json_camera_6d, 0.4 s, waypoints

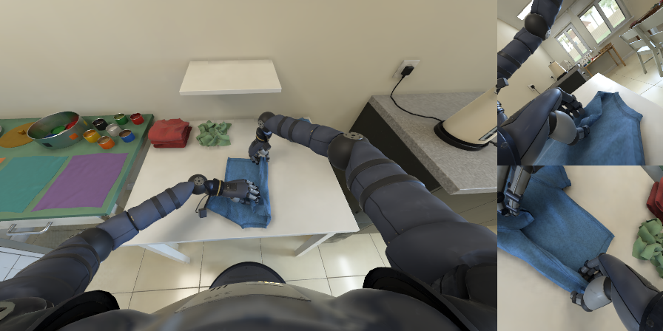R 70 -22 797, 47 55 70, -88 26 39, 23, tips 15 28 124, 21 66 125, 4 66 125, -12 66 122, -28 68 109. L 12 145 666, 53 51 68, -85 32 42, 23, tips 15 -28 125, 21 -66 125, 4 -66 125, -12 -66 122, -27 -68 109. Base. Camera 652, 0 -60 -80
{"right": {"position": [0.070, -0.022, 0.797], "rotation": [-0.031, 0.796, -0.604, -0.883, 0.262, 0.390], "gripper": 0.023, "thumb": [0.015, 0.028, 0.124], "index": [0.021, 0.066, 0.125], "middle": [0.004, 0.066, 0.125], "ring": [-0.012, 0.066, 0.122], "little": [-0.028, 0.068, 0.109]}, "left": {"position": [0.012, 0.145, 0.666], "rotation": [0.002, 0.798, -0.602, -0.849, 0.319, 0.421], "gripper": 0.023, "thumb": [0.015, -0.028, 0.125], "index": [0.021, -0.066, 0.125], "middle": [0.004, -0.066, 0.125], "ring": [-0.012, -0.066, 0.122], "little": [-0.027, -0.068, 0.109]}, "base": [0.000, 0.000, 0.000]}

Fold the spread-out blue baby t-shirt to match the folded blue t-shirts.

{"right": {"position": [0.071, -0.025, 0.792], "rotation": [-0.030, 0.797, -0.604, -0.883, 0.262, 0.390], "gripper": 0.033, "thumb": [0.015, 0.023, 0.124], "index": [0.021, 0.071, 0.125], "middle": [0.004, 0.071, 0.125], "ring": [-0.012, 0.071, 0.122], "little": [-0.028, 0.073, 0.109]}, "left": {"position": [0.012, 0.141, 0.662], "rotation": [0.002, 0.798, -0.602, -0.853, 0.315, 0.415], "gripper": 0.031, "thumb": [0.015, -0.024, 0.125], "index": [0.021, -0.070, 0.125], "middle": [0.004, -0.070, 0.125], "ring": [-0.012, -0.070, 0.122], "little": [-0.027, -0.072, 0.109]}, "base": [0.000, 0.000, -0.001]}
